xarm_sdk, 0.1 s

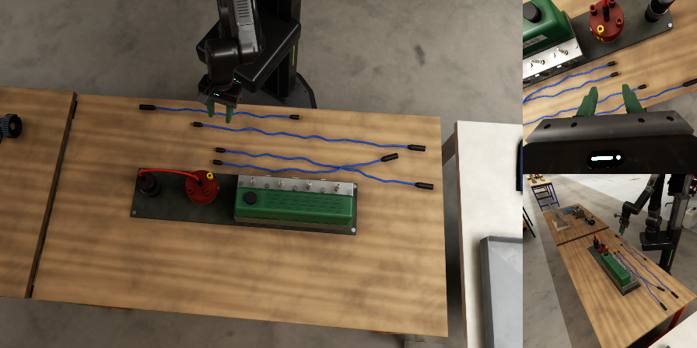R 382 181 229, 29 7 -95, 26 -97 0, 42. Base. Camera 759 653 1434, -24 -21 -95, -59 81 -4
arm.set_servo_cartesian([382.3, 180.9, 229.0, 179.7, -17.7, 14.9])
arm.set_gripper_position(328)
base.move(0.0, 0.0, 0.0)

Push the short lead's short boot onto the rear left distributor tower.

arm.set_servo_cartesian([369.3, 176.0, 215.0, 180.3, -20.0, 17.0])
arm.set_gripper_position(218)
base.move(-0.1, 0.0, 0.0)
